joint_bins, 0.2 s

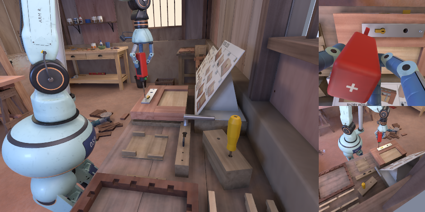R joints -28 -3 115 -4 62 -15, 321 166 264, 0 0 -100, 71 71 0, 26, tips 0 -47 146, 10 3 147, 1 5 143. Torso joints 273. Base. Camera 333 -657 417, 5 91 -42, 100 -8 -6

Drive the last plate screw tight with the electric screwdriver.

128 129 129 128 126 128 62 128 128 128 128 128 128 128 128 128 128 128 128 128
